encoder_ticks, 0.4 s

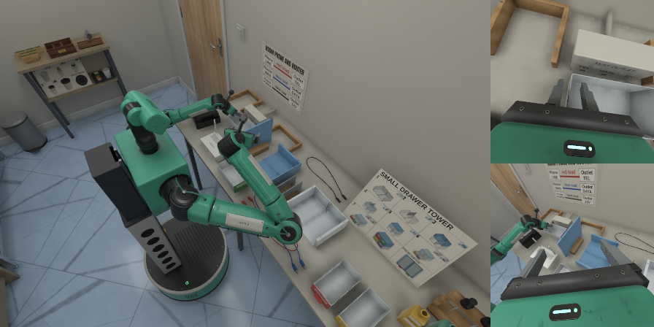R joints 80 47 -30 142 -100 89 50, 431 -132 410, 67 55 -50, 63 -78 -3, 110. L joints 33 45 -26 108 -146 80 34, 675 352 66, 65 3 -76, 4 -100 0, 34. Torso joints 613. Base. Camera 0 -817 1190, 33 54 -77, 84 -54 -2
2954,2583,1703,3664,906,3065,2613,110,2424,2560,1747,3276,389,2954,2433,34,613,0,0,2048

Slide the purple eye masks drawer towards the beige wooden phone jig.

2954,2583,1703,3664,905,3065,2613,110,2417,2560,1745,3274,386,2946,2434,34,613,0,0,2048
